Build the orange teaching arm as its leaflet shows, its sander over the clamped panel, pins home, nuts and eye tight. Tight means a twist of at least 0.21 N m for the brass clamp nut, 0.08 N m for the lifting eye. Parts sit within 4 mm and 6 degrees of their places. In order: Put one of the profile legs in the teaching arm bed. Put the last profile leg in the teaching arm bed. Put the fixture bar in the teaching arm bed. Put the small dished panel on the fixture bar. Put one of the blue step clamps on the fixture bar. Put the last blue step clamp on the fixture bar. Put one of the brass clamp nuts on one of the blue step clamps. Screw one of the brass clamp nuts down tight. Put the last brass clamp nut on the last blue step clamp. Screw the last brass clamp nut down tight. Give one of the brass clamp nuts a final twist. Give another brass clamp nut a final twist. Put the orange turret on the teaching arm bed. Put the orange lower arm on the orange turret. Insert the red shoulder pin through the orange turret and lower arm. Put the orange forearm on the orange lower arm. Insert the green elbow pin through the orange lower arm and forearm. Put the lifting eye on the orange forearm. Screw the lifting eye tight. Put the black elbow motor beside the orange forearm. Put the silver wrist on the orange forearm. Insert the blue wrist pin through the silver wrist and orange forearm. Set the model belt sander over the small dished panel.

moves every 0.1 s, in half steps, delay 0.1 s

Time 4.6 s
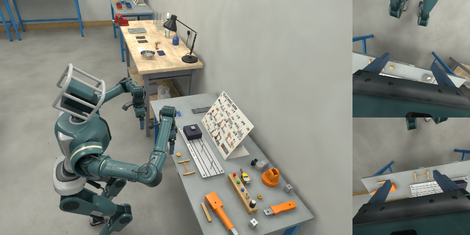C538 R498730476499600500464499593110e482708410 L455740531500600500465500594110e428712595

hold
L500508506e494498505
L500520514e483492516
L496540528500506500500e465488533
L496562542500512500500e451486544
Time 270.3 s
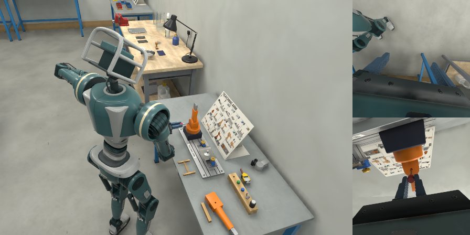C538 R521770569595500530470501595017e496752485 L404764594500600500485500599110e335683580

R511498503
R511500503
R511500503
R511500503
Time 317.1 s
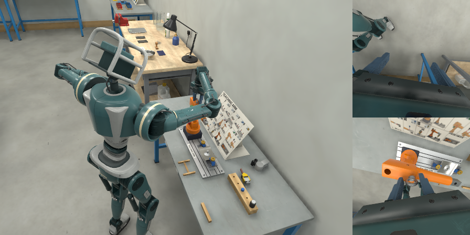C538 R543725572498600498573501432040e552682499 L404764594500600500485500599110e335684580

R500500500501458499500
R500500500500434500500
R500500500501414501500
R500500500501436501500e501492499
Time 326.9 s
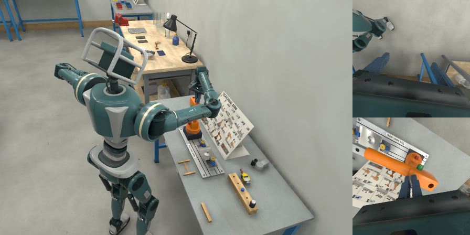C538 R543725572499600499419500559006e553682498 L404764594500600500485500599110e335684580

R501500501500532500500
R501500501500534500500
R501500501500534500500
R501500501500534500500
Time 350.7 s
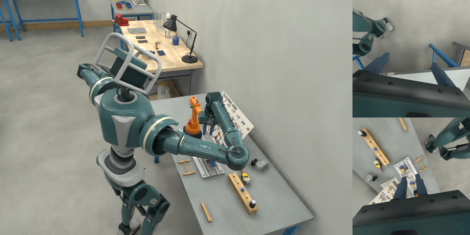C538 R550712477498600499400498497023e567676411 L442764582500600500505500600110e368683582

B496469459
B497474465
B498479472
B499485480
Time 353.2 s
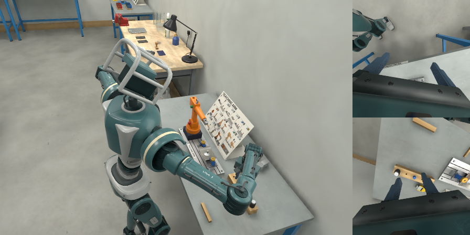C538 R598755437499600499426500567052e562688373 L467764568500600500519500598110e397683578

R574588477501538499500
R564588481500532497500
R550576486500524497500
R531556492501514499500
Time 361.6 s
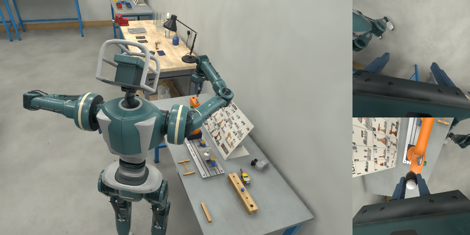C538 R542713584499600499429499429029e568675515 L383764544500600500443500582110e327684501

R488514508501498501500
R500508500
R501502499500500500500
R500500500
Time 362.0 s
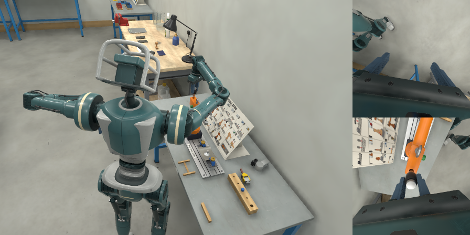C538 R538715587499600500432499427029e565676518 L383764544500600500443500582110e327684501

hold
hold
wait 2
R499500499
R499504499
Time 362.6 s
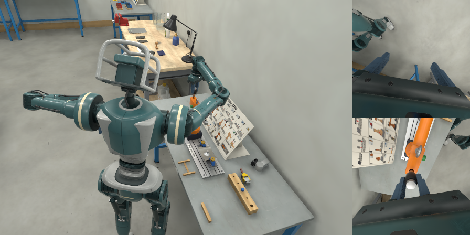C538 R538716587499600500432500427029e565676518 L383764544500600500443500582110e327684501

R499508501
R499510501
R500510500
R500510500
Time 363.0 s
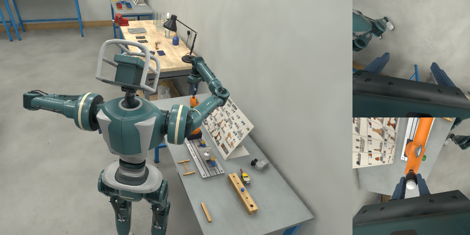C538 R538717587499600500432500426029e565677518 L383764544500600500443500582110e327684501

R500510500
R500510500
R500510500
R500510500
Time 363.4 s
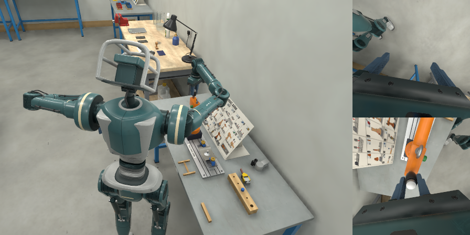C538 R538720587499600500432500427029e565678518 L383764544500600500443500582110e327684501

R500510500
R500508500
R500508500
R500510500
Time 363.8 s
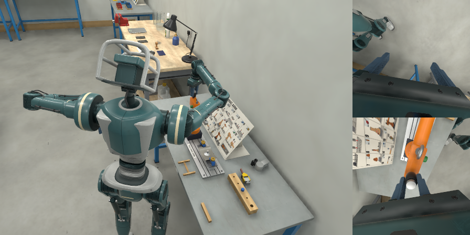C538 R538722587499600500432500427029e566679518 L383764544500600500443500582110e327684501

R500510500
R500510500
R499510499
R499510499
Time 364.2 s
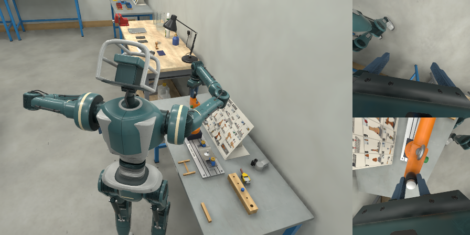C538 R538725587499600500432500427029e566681517 L383764544500600500443500582110e327684501

R500506500
hold
hold
R500504500500500500517
hold
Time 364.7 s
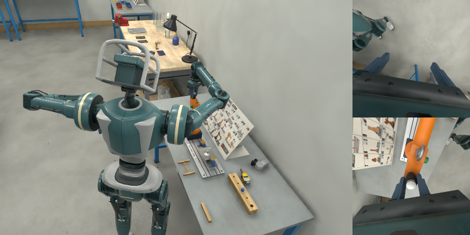C538 R538725587499600500432500427029e566681517 L383764544500600500443500582110e327684501

hold
hold
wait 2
R500490500
R500472500
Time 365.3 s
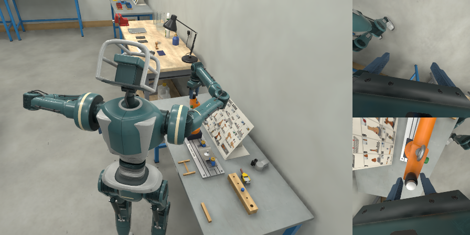C538 R538726587499600500432500427046e566681517 L383764544500600500443500582110e327684501

R499454493
R499442482
R497444453e526474475
R494458415
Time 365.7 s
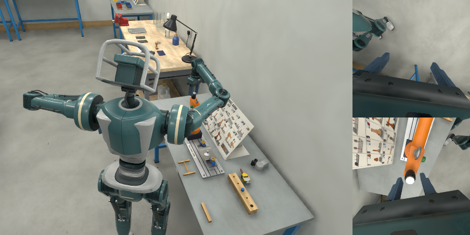C538 R538717585499600500432500427046e566678517 L383764544500600500443500582110e327684501

R492474392
R493486391
R493494411
R493498438
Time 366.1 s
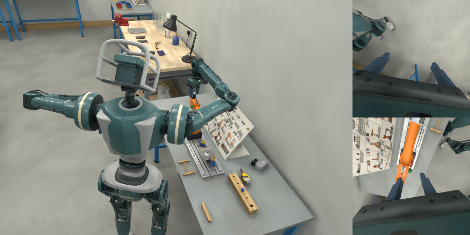C538 R537710566500600501432501427046e577676505 L383764543500600500443500582110e327683501

R495500463
R499502484
hold
hold
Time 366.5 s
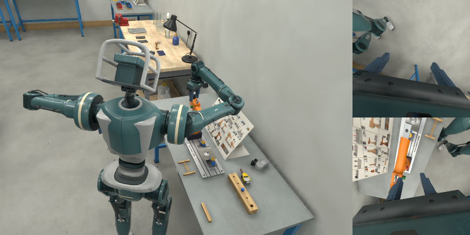C538 R536710557500600501432500427046e581677500 L383764544500600500443500582110e327683501

R500500500
B497498495
B489494481
B478488463
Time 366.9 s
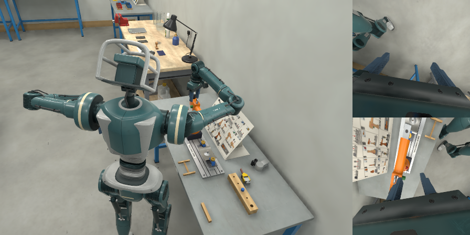C538 R536710556500600500432500427046e581677499 L384764544500600500444500583110e328683501

B468483448
B463480440
B463481440
B469484449
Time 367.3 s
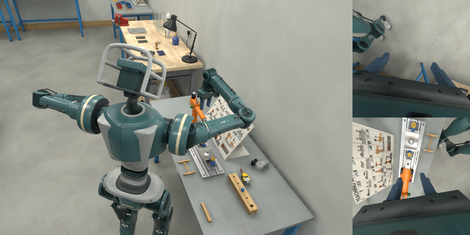C538 R553710532500600500423500437046e590677469 L400764540500600500455500589110e339683505

B479489465
B491495485
hold
hold
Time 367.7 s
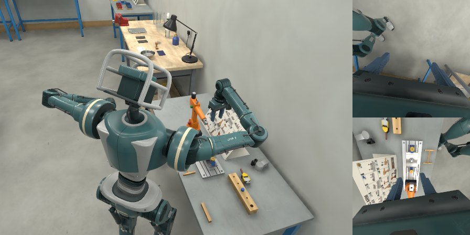C538 R564710510499600501416500445046e594677444 L413764534500600501465499594110e348683507

hold
hold
hold
hold
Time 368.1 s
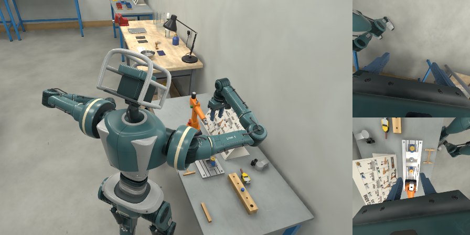C538 R564710511500600500416500445046e593677445 L412764535500600500465500594110e348683507

hold
R500504500 L500504500
R500514500e500514500 L500514500e500514500
R500532500e500532500 L500530500e500532500
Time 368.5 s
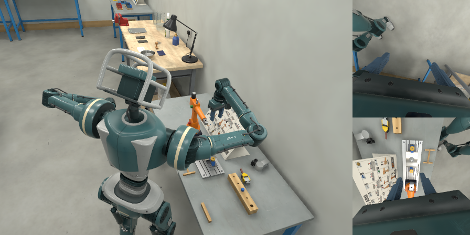C538 R564710511500600500416500445046e593677445 L412765535500600500465500594110e348683507

R500546500e500544500 L500546500e500544500
R500554500e501550499 L500556500e503548503
R500550500e501546499 L500550500e501544501
R500544500e500542500 L500542500e501542501
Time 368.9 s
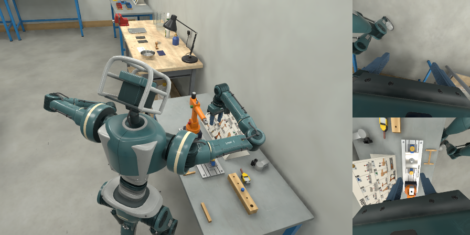C538 R564719511500600500416500445046e593685445 L412773535500600500465500594110e348691507

R500540500e500540500 L500540500e500540500
R500538500e500540500 L500540500e500542500
R500542500e500542500 L500542500e500544500
R500544500e500544500 L500542500e500544500
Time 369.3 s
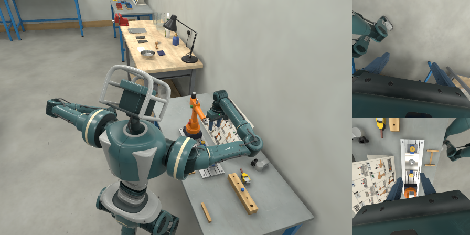C538 R564729511500600500416500445046e593696445 L412783535500600500465500594110e348702508

R500538500e500544500 L501538499e499544499
R500522500e499532501 L500522500e497534497
L500508500
hold
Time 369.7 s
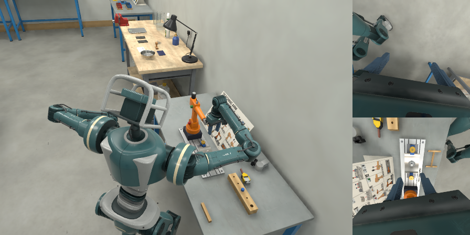C538 R564736511499600500416500445046e593703445 L413790535500600500465500594110e348709507

R500500500
hold
hold
R514508498500498500510
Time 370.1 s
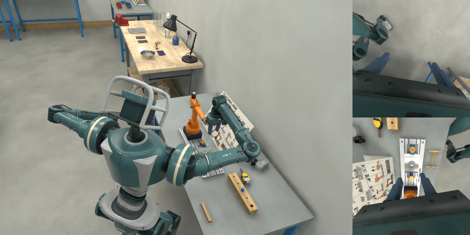C538 R564736511500600500416500445046e593703445 L413790535500600500465500594110e348709507

R533518497501494499500
R557532496502484496500
R572540495503470492500
R585548494505458487500
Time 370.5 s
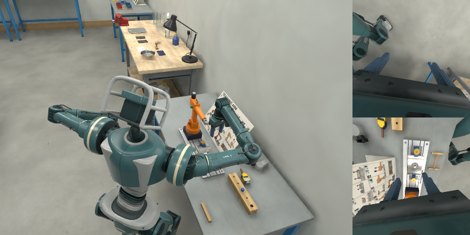C538 R570739511501600501420501441056e594704442 L412790535500600500465500594110e348709507

R594552491505448485500
R598552493503442483500
R601552493502442482500e505506459
R601554493502442479500
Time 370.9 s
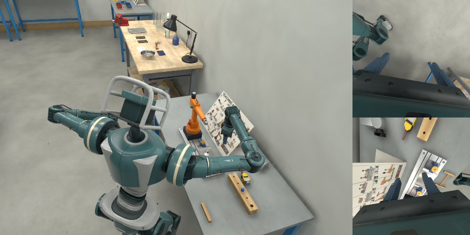C538 R589750509509599505446509417056e596708433 L413790535500600500465500594110e348709507

R601554493502440479500
R601556493499440479500
R603554493496440479500
R603554493495440477500
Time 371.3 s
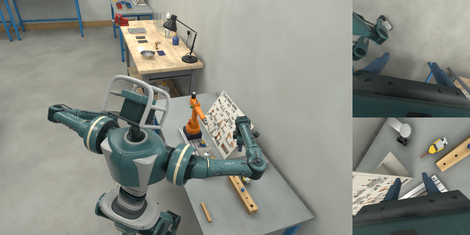C538 R610761508518598512487514402056e597710426 L412790535500600500465500594110e348708507

R602554494495442474500
R602558494494442473500
R599560497491444473500
R586558498492454477500
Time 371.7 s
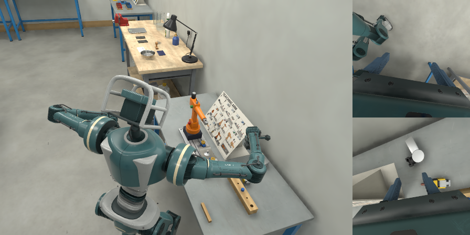C538 R631773506528594518531509405056e597713424 L412790535500600500465500594110e348708507

R572554501495466483500
R551544504497480491500
R529532508499492496500
R511518506e498502516
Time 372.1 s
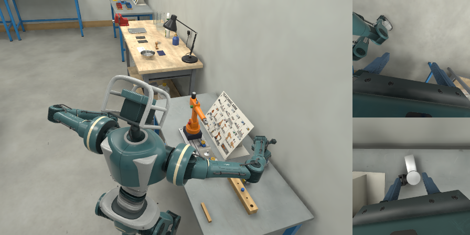C538 R647784506534592521555499416056e596717428 L413790535500600500465500594110e348708507

hold
hold
hold
hold
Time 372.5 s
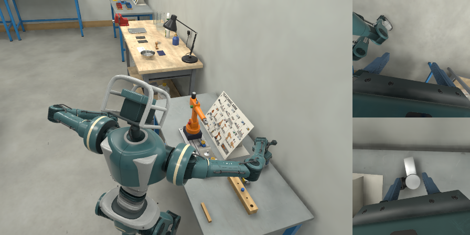C538 R648786506534591522555499417056e596717430 L412790535500600500465500594110e348708507

R503514503501502501500
R508530506
R512546510
R518550513500502500500
R519554512
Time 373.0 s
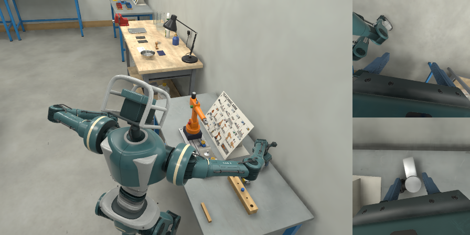C538 R650792507534591522554500416056e595720433 L413790535500600500465500594110e348708507

R520554509
R516566502
R510572496
R503572489
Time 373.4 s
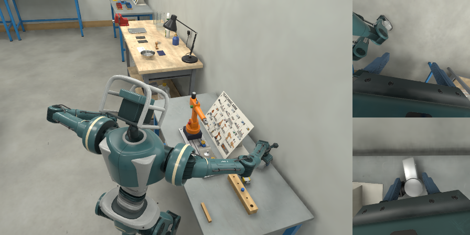C538 R654794512534590527553505415056e592724441 L412790535501600501465500594110e348708507

R499572484483498500460
R499572484482498498460
R499570484480498499460
R502572479477498499460
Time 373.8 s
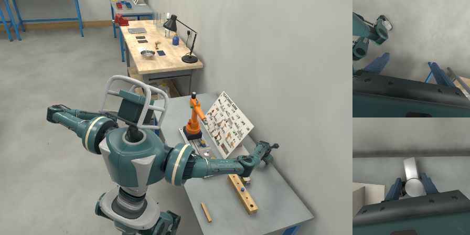C538 R654795513534589530553508416049e592724441 L412790535501600501465500594110e348708507

R502572479479500498460
R502572479479500498460
hold
hold
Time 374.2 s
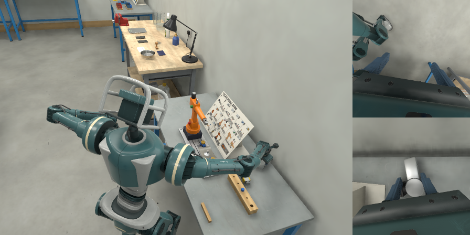C538 R654795513534589531554508416049e592724441 L412790535501600501465500594110e348708507

hold
hold
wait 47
R502552484484502498500
R502534490489500500500
